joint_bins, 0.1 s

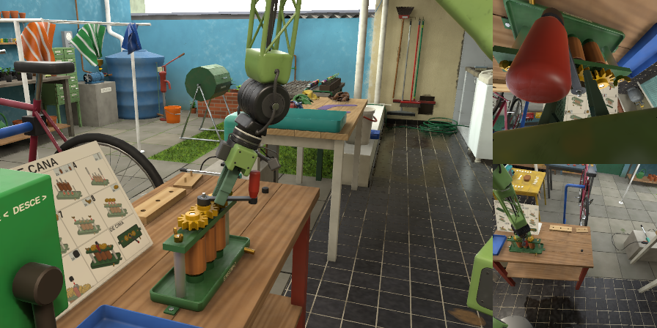R joints -10 42 131 122 20 15, 707 188 171, 25 34 -91, -81 59 0, 30. Torso joints 775. Base. Camera 59 793 524, 65 -70 -29, -73 -68 0

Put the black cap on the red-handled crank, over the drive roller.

128 126 128 125 127 131 73 128 128 128 128
